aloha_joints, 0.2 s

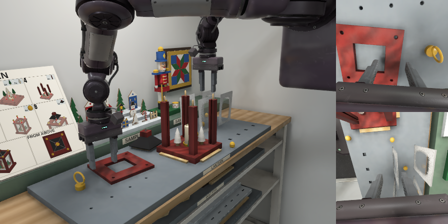R joints 120 34 -128 99 -66 21 -119, 504 -195 197, -1 0 -100, 100 1 -1, 40. L joints 93 41 -119 78 -64 7 119, 543 289 57, 0 0 -100, 15 99 0, 58. Torso joints 719. Base. Camera -82 719 391, 64 -73 -26, -76 -65 -3
[1.627, 0.717, -2.079, 1.363, -1.113, 0.129, 2.083, 0.52, 2.097, 0.598, -2.239, 1.736, -1.159, 0.366, -2.084, 0.36, 0.719, 0.000, 0.000, 0.000]

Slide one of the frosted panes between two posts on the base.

[1.624, 0.717, -2.079, 1.361, -1.110, 0.128, 2.082, 0.52, 1.976, 0.613, -2.214, 1.691, -1.140, 0.273, -2.120, 0.36, 0.721, 0.000, 0.000, 0.000]
